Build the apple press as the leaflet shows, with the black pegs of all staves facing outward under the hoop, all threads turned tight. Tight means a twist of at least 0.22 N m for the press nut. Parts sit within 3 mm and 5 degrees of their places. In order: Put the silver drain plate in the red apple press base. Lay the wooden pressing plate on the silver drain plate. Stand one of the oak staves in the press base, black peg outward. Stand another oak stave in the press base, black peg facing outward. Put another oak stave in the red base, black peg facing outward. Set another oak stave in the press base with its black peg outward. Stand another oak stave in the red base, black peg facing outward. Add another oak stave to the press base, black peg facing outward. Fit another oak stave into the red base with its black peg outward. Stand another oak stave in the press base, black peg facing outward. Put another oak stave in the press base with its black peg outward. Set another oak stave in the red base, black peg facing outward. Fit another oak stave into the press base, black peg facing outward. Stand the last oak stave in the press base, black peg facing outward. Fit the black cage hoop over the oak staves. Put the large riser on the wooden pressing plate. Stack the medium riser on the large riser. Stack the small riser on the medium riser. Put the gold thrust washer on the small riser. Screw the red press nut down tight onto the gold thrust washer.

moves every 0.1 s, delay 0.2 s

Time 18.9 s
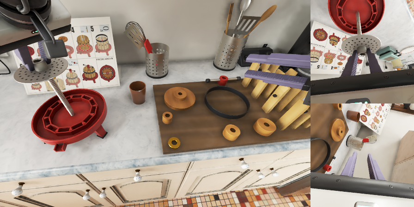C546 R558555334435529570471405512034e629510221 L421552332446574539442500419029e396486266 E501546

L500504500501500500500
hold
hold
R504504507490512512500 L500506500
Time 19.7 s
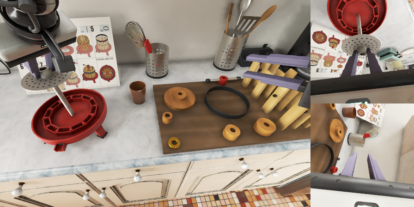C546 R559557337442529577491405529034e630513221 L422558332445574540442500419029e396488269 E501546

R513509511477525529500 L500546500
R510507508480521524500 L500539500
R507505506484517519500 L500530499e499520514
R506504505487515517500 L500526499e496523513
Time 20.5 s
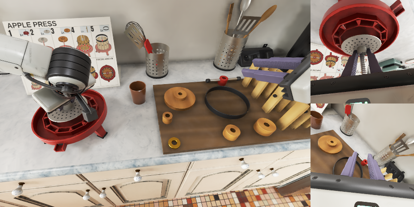C546 R568563344470546584578461549034e633546230 L422590332445574540442500419029e396505283 E501546

R495502494487511512500 L500510500500500500519e497513504
R498501497494505505500 L500503500
L500501499
hold
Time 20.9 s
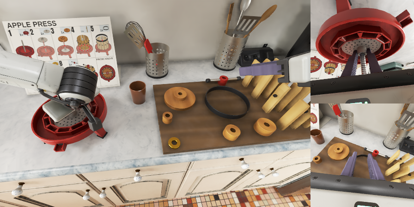C546 R565564343474561575594498534034e629559244 L422598332445574539442500419029e396512286 E501546

R500500500500500500500
L500500500
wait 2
L505494497
L511487492
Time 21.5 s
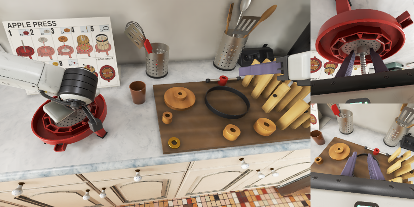C546 R565564343474561574594500533034e628560245 L422598332445574539442500419048e396512286 E501546

L520478487
L529474486499502500527
L539481497499509499500
L548493511499516499500
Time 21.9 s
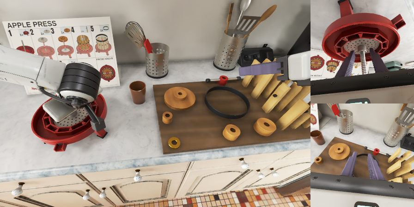C546 R565564343474561574594500533034e628560245 L426593329445574540442500419048e398509287 E501546

R500500500 L557501522499522499500
L563504527498526499500e529500512
L566504528498527498500
L567505528498527498500
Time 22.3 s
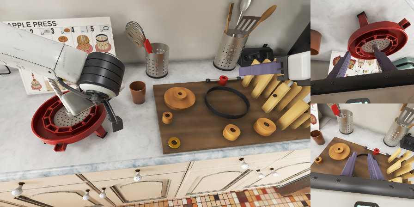C546 R565564343474561574594500533034e628559245 L447588332456575549426500433075e409507291 E501546

L566505528498528498500
L567505528498528499500
L567505527498528499500
L567504527498528499500
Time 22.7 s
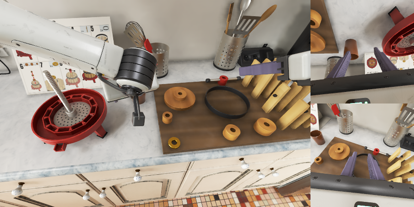C546 R565564343474561574594500533034e628559245 L475590344479578560405499468075e421509295 E501546

L563504526498527499500e523513507
L559504523499525499500e523513506
L549503519499521499500e521514505
L538503515499517499500e516512503
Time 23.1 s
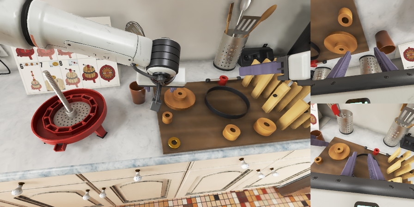C546 R565564343474561574594500533034e628559245 L504592355504580560400499508075e432514299 E501546

L525502511500511499500e511509502
L515501507500507499500
L507500503
hold
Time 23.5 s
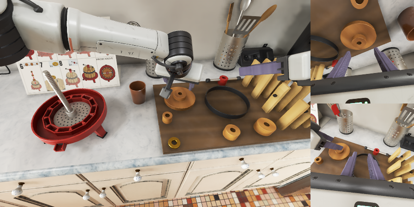C546 R565564343474561574594500533034e628559245 L521594361519581555405500532075e440519300 E501546

L500500500501500500500
L499500500
hold
hold
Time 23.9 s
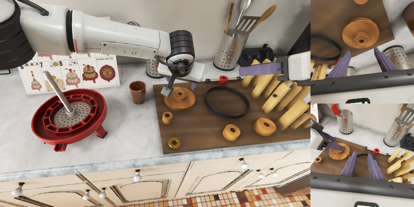C546 R565564343474561574594500533034e628559245 L523594362521581555406500535075e441520301 E501546

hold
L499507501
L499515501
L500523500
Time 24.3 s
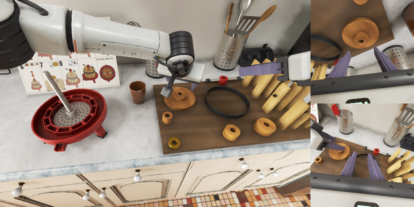C546 R565564343474561574594500533034e628559245 L523594362521581555406500535075e441520301 E501546

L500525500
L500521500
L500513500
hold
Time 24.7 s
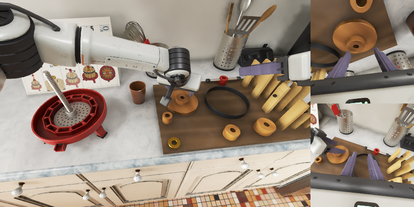C546 R565564343474561574594500533034e628559245 L523604362521581555406500535075e441525302 E501546

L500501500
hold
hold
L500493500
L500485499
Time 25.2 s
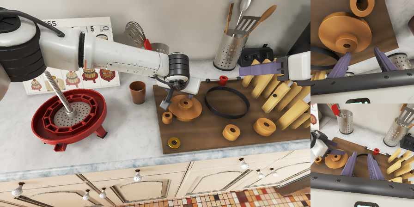C546 R565564343474561574594500533034e628559245 L523606362521581555406500535075e442526302 E501546

L502479495
L504479488
L507489477
L509502469
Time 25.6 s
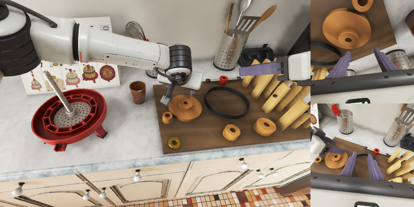C546 R565564343474561574594500533034e628559245 L523600361521581555406500535075e441523301 E501546

L508514474
L504521485
L502519494
L501513499
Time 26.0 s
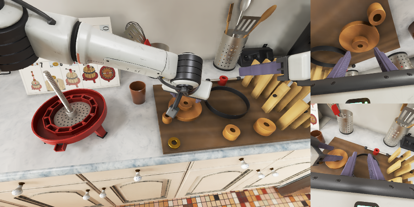C546 R565564343474561574594500533034e628559245 L526600351521581556406500535075e443521301 E501546

L500506500
hold
hold
hold
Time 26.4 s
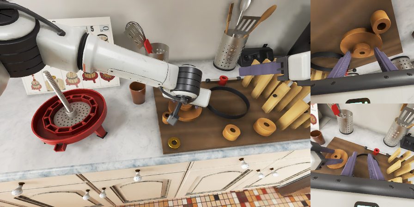C546 R565564343474561574594500533034e628559245 L527606349521581555406500535075e444524301 E501546

L500500500500500500460
L500500500500500500460
L500500500500500500460
hold
L500500500500500500460
L500500500500500500490
R504501497500501500500 L500496500500500500490
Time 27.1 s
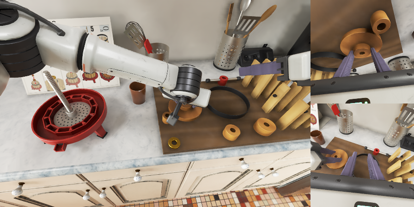C546 R565564343474561574594500533034e628559245 L527606349521581555406500535052e444524301 E501546

R511502492 L500488500500500500490
R516502489500502500500 L500481500
R515502488500502500500 L498481500500499500500
R513503489500502500500e507479474 L496483500
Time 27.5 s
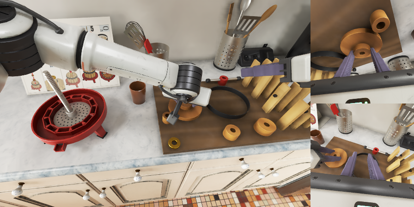C546 R568565341475561575595500532034e630557241 L527604349521581555406500535052e443523301 E501546

R511502490e502496482 L496484500500499500500
R511502490500501500500e498516489 L497484500500499500500
R514503490500502500500e495528491 L497485499500498500500
R515503490500502500500 L496485499
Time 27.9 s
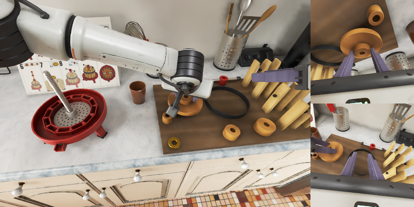C546 R573565337477561576595500530034e633550230 L526597349520581555406500534052e442518300 E501546

R518505486500503500500 L491479499500497500500
R531511475500504500500 L476468497500491500500
R544518465499506500500 L461458495500486500500
R550527461499508500500 L450456492500482500500
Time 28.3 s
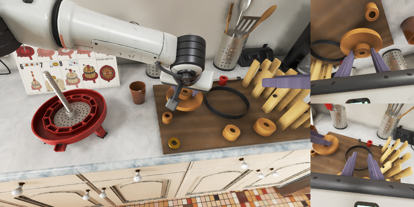C546 R580567331478561576596500527034e630565226 L523589348518581556405500531052e439514299 E501546

R548532462499508499500 L443459492500480500500
R544535467499507499500 L441461492500479501500e472473481
R537534475499506499500 L441462492500478501500e473475480
R524533493499504500500 L441463491500478501500e473479480
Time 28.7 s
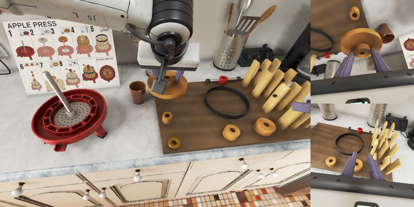C546 R600577316486561578598500518034e614589209 L503571346505581559400501507052e427503294 E501546

R511530508500502500500 L439465490500478500500e472483479
R503521512 L437470490499478500500e470487479
R500511509 L434475489499478500500e470491479
R499504505 L432482488500478501500e468495479
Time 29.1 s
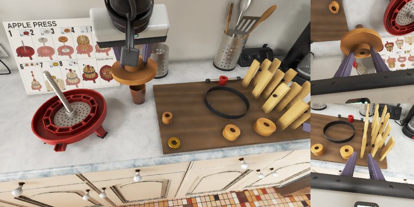C546 R611591311490561579599501512034e603596200 L477555342486581557403501475052e414493285 E501546

L431490488500478501500e468500480
R500500500 L433496489500479501500e469504482
L438500489500480501500e471507483
L449501490500484500500e476508486
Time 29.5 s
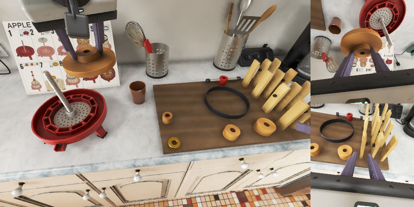C546 R611594314491561579599500512034e603597201 L449547337469581550416501446052e400492276 E501546

L461501492500488500500e482507488
L473501495500491501500
L484500497500495501500
hold
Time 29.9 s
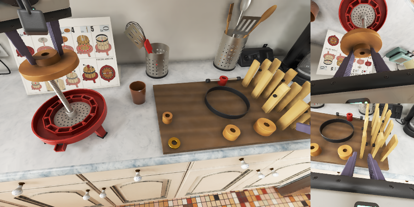C546 R611594314491561579599500512034e603597201 L426547333458581541431501427052e389495269 E501546

L498500500500499500500
L500500500
hold
L500500500
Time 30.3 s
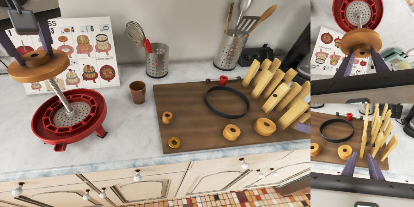C546 R611594314491561579599500512034e603597201 L422547332456581539435500424052e387495268 E501546

L500504499
L501509498499500501500
L501510499
L501508500
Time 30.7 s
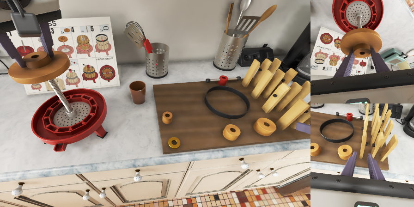C546 R611594314491561579599500512034e603597201 L422548332455581538435500424052e387496268 E501546

L500504500
hold
hold
R500501501 L501500500
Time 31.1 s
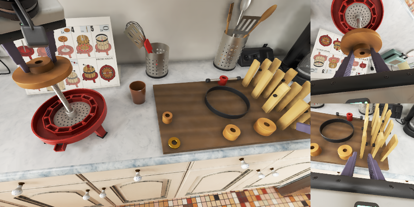C546 R611594314491561579599500512034e603597201 L422552332455581538435499424052e388497269 E501546

R499503505 L500507500
R498505510 L500517500
R498509518 L500533500
R498513523 L500545500e497513509
R497514523 L500551500e499515511
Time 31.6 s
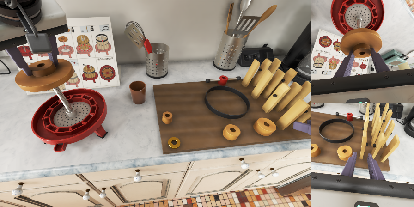C546 R610595316491561579599500512034e603597202 L422555332455581538435499424052e387498270 E501546

R497512520500500500466 L501550499e500517513
R498509514 L501545499e501516512
R500505508 L500537500e501513510
R500502503 L500525499
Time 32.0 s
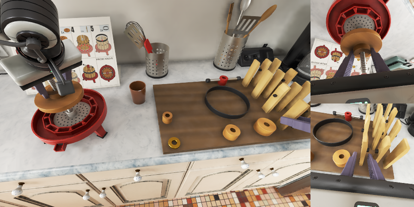C546 R609601326491561578599500512034e605597208 L422576332454581538435499424052e387505275 E501546

L500514499500500500521
L501506500
L501501500
hold
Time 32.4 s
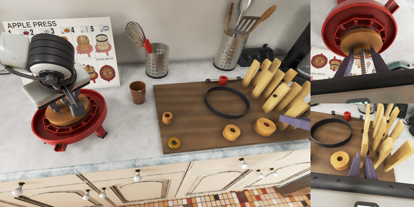C546 R609603328491561578599500512011e605598210 L422588332455581538435499424052e387510279 E501546

hold
hold
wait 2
R500492500 L502497498
R500482500 L506493495
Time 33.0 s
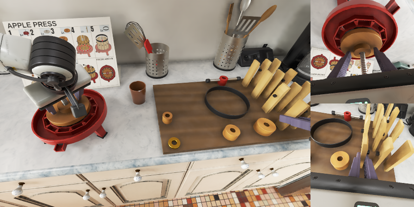C546 R609603328491561578599500512011e605598210 L422589332454581538435499424073e388510279 E501546

R497469500 L512485490
R491463499 L517479486
R476470498500499500500 L523477486499499498500
R460482498500497500500 L529477489498496497463
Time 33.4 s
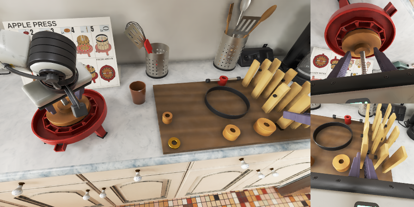C546 R609595328491561578599500512011e609595212 L425586329455581538435499424073e389508279 E501546

R444490502500490500500 L537480497495492494500
R434495505500482500500 L544483504493489491500e534489515
R429496508500475501500 L547485508493487489500
R428495509500472501500e509490533 L548484509494487489500
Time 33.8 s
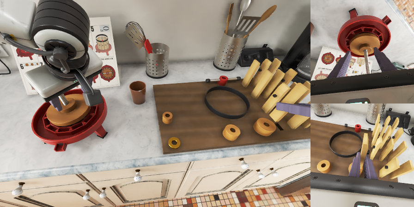C546 R592586327486562577598500518011e613592218 L438576325457584532440500420073e397502282 E501546

R428494509501470501500e505490540 L549484509494487488500
R428495509501470501500e499492546 L549485510495487488500
R429495509500470501500e490496553 L549484510496487488500
R429494508501470501500e479500557 L549484510497487487500
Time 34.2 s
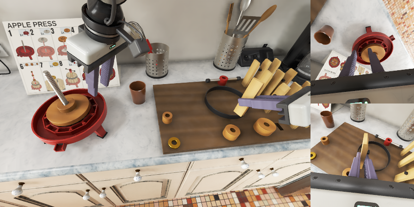C546 R562584331458562566584500554011e617587232 L459568329466593515457499410036e413500288 E501546

R429494507501470501500e470502558 L548484510497488487500
R430494507501471501500e462500558 L546485510498488488500
R434494507500472501500 L541486509499489489500
R439495506500474501500 L535488508499491490500
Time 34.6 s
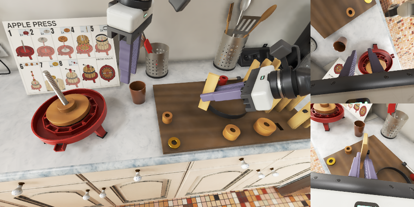C546 R531582334433562542553500585011e609586256 L480561333482598504475499403036e428500292 E501546

R449495504501478500500 L527490507500493492500
R460496503501483500500 L522493506500494494500
R474498502501489501500 L515495504500496496500
R484499501500494501500 L509497502500498498500
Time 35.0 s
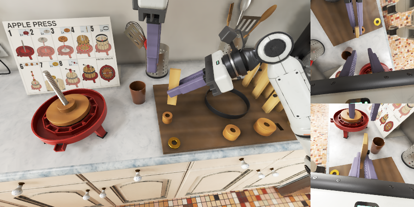C546 R508581336423562516521501598011e592583277 L495557336495600500488499401036e438502293 E501546

R493499501500497500500 L504498501
hold
L500500500
R500500500
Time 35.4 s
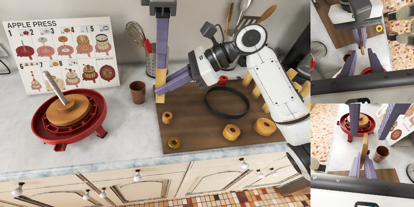C546 R498580337421562504506500600011e585581283 L500554337500600499494499400036e442502294 E501546

R500499500
R501493500
R501485500500501501500
R501478500
R500475500
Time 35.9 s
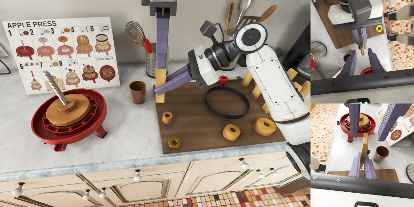C546 R498579337421562505506500600011e585580283 L501554337500600500494500400036e442502293 E501546

R499479500
R500487500 L500500500500500500464
hold
R500498500
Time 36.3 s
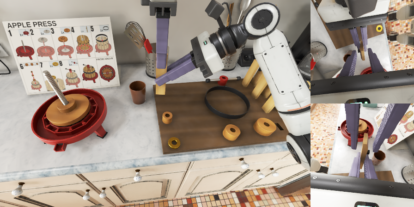C546 R498569337421561505507500600011e585575286 L500554337500600500494500400036e442502294 E501546

hold
R500500500
hold
hold
